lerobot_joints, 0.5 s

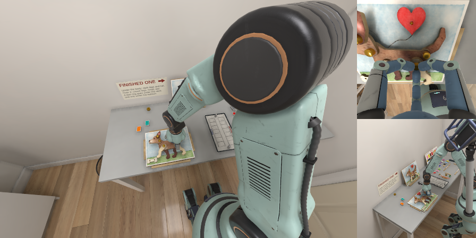R joints -23 18 127 -9 26 152, 324 149 43, 0 0 -100, -52 -86 0, 9, tips 0 -13 132, 11 6 132, -11 6 132. Torso joints 228. Base. Camera 46 195 665, 57 -12 -81, -21 -98 0
{"j1.pos": -23.2, "j2.pos": 17.8, "j3.pos": 127.3, "j4.pos": -9.3, "j5.pos": 26.1, "j6.pos": 152.4, "grip.pos": 7, "thumb_x.pos": 0.0, "thumb_y.pos": -13.0, "thumb_z.pos": 132.3, "index_x.pos": 11.1, "index_y.pos": 6.4, "index_z.pos": 132.3, "middle_x.pos": -10.7, "middle_y.pos": 5.9, "middle_z.pos": 132.3, "t1.pos": 228.0, "forward.pos": 0.0, "left.pos": 0.0, "turn_left.pos": 0.0}

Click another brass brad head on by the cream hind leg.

{"j1.pos": -23.1, "j2.pos": 20.7, "j3.pos": 127.0, "j4.pos": -10.2, "j5.pos": 23.5, "j6.pos": 153.3, "grip.pos": 0, "thumb_x.pos": 0.0, "thumb_y.pos": -11.0, "thumb_z.pos": 131.3, "index_x.pos": 8.1, "index_y.pos": 4.7, "index_z.pos": 130.6, "middle_x.pos": -7.6, "middle_y.pos": 4.3, "middle_z.pos": 130.6, "t1.pos": 227.6, "forward.pos": 0.0, "left.pos": 0.2, "turn_left.pos": 0.0}
